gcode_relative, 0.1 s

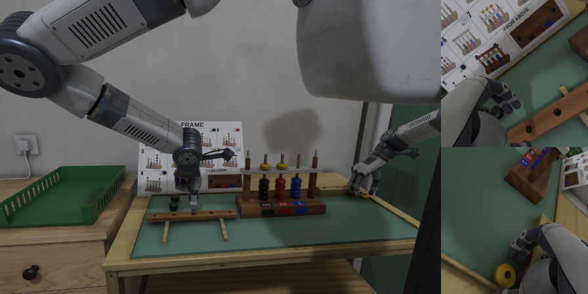R 494 -349 35, -1 -1 -100, 0 100 -1, 45, tips 15 16 124, 24 77 126, 6 77 126, -10 40 66, -21 39 59. L 401 287 75, 0 0 -100, -100 -1 0, 46, tips 15 -16 124, 23 -77 125, 6 -77 125, -10 -41 66, -21 -39 60. Base. Camera -254 295 411, 96 -13 -25, -13 -99 2

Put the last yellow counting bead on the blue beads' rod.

T1 G91 G1 X0.2 Y4.9 Z-0.4 A0.2 B0.0 C0.0 S44.7
